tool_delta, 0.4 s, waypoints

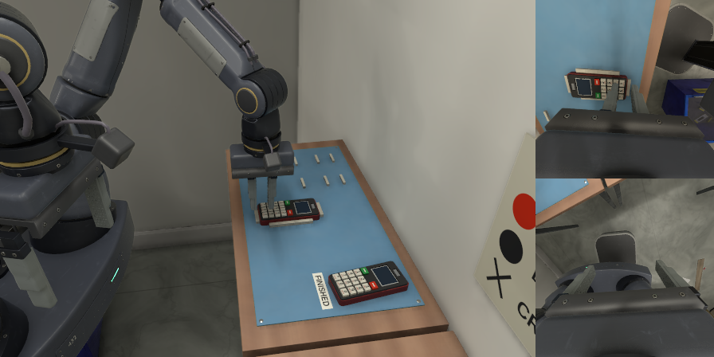R -221 316 328, 0 100 0, -17 0 -99, 110. L -24 483 630, -3 100 0, -99 -3 -12, 22. Base. Camera 533, -2 56 83, 100 3 0

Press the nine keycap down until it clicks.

R498500499 L500574433502501500537 B500500500
